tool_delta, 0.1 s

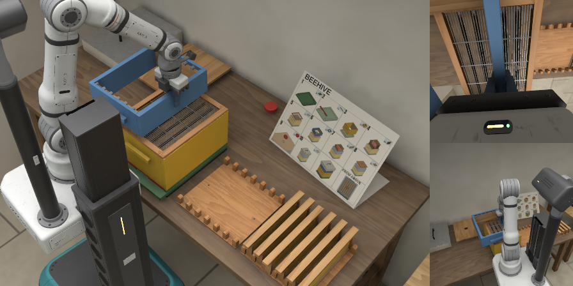R -134 1275 1374, 2 100 -1, 74 -2 -68, 16. Base. Camera 1552, 0 73 68, 100 0 0

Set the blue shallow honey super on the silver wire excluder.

R500556500503500501484 B500500500
